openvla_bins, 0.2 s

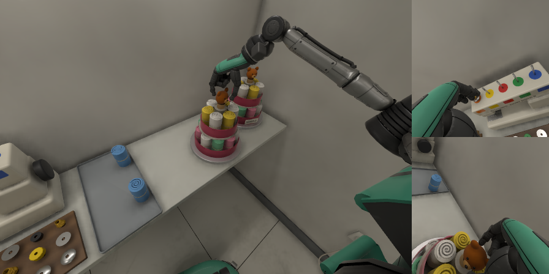R 58 -144 528, -6 71 71, -92 -31 24, 31, tips 15 15 124, 15 78 126, 6 44 75, -10 40 66, -21 39 60. L -506 82 128, -5 70 71, 79 46 -40, 96, tips 15 12 123, 21 -106 124, 4 -106 125, -13 -107 122, -28 -104 102. Base. Head -22 38. Camera 513, 5 -71 -71

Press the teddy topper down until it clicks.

128 128 128 128 128 128 82 128 130 128 128 127 128 128 128 128 128 128 128 128 128 128 128 128 128 128 128 128 255 128 128 128 128 128 128 128 128 128 128 128 128 128 128 128 128 128 128 128 128
